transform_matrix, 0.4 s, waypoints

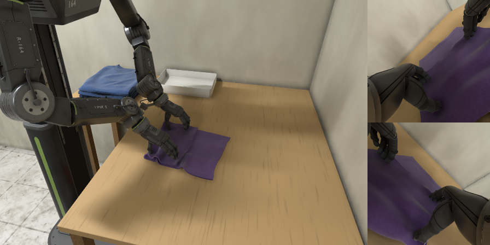R 372 -75 21, 12 0 -99, 99 -1 12, 81, tips 13 -6 103, 18 89 104, 3 89 105, -10 90 102, -23 87 86. L 382 85 22, 13 0 -99, -99 6 -13, 54, tips 13 -6 105, 18 -73 105, 3 -73 105, -11 -74 103, -24 -74 92. Base. Camera 610 -766 612, -19 82 -54, 97 23 0
right matrix: 0.006 0.993 0.117 0.372 1.000 -0.006 0.001 -0.075 0.001 0.117 -0.993 0.021; gripper: 0.081; thumb: 0.013 -0.006 0.103; index: 0.018 0.089 0.104; middle: 0.003 0.089 0.105; ring: -0.010 0.090 0.102; little: -0.023 0.087 0.086
left matrix: -0.062 -0.989 0.134 0.382 -0.998 0.062 -0.005 0.085 -0.004 -0.134 -0.991 0.022; gripper: 0.054; thumb: 0.013 -0.006 0.105; index: 0.018 -0.073 0.105; middle: 0.003 -0.073 0.105; ring: -0.011 -0.074 0.103; little: -0.024 -0.074 0.092
base: 0.000 0.000 0.000

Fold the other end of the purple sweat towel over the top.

right matrix: -0.004 0.992 0.127 0.362 1.000 0.003 0.004 -0.075 0.004 0.127 -0.992 0.020; thumb: 0.014 -0.007 0.103; ring: -0.010 0.090 0.103; little: -0.024 0.088 0.085
left matrix: -0.063 -0.987 0.145 0.375 -0.998 0.063 -0.006 0.085 -0.003 -0.145 -0.989 0.020; little: -0.023 -0.074 0.092
